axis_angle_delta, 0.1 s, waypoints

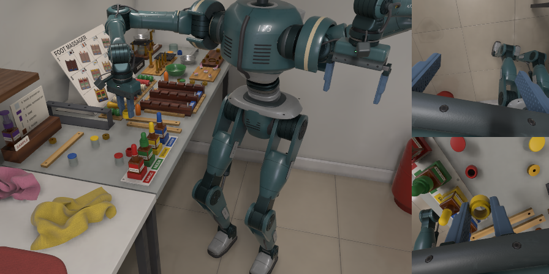R 426 -277 155, 0 -1 -100, 6 -100 1, 29. L 305 396 373, 0 0 -100, 0 -100 0, 110. Base. Camera 1174 567 753, -70 -48 -53, -57 82 1

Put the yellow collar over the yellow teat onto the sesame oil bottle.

right position: -1.3 2.6 -0.1; rotation: 0.04 0.03 1.00 9.7; gripper: 2.5
left position: 0.0 0.0 0.0
base: 0.0 0.0 0.0
